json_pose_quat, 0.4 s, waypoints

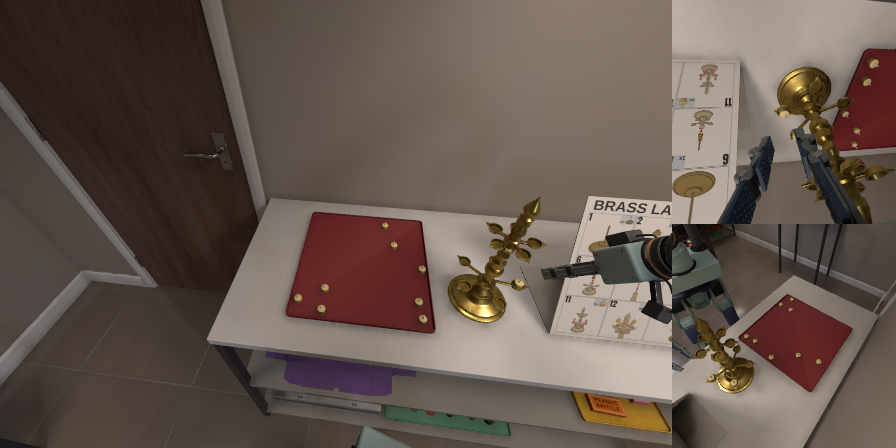R 519 -143 222, 42 27 -87, -54 84 0, 32. Camera -5 166 726, 66 27 -70, 38 -93 0
{"arm": {"position": [0.519, -0.143, 0.222], "rotation": [0.249, -0.271, 0.927, 0.072], "gripper": 0.032}}

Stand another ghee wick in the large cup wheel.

{"arm": {"position": [0.561, -0.138, 0.297], "rotation": [0.251, -0.236, 0.937, 0.065]}}
